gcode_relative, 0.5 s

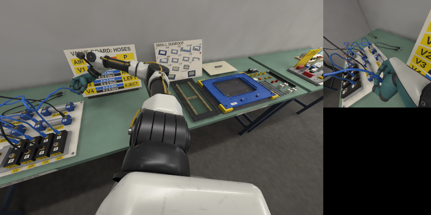R 492 -477 164, 15 81 -57, 95 -28 -15, 1, tips 17 35 106, 19 57 108, 7 45 63, -10 43 55, -22 42 50. Base. Head -85 49. Camera 17 -84 577, 3 -65 -76, -100 -9 4

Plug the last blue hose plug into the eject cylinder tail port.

G91 G1 X4.7 Y-5.7 Z0.2 A10.3 B-2.1 C-5.3 S0.4
M100 (thumb) -1.3 -11.0 7.4
M100 (index) -2.3 9.1 7.2
M100 (middle) 0.0 0.3 -1.2
M100 (ring) 0.1 0.7 -0.9
M100 (little) -0.5 0.2 -1.2
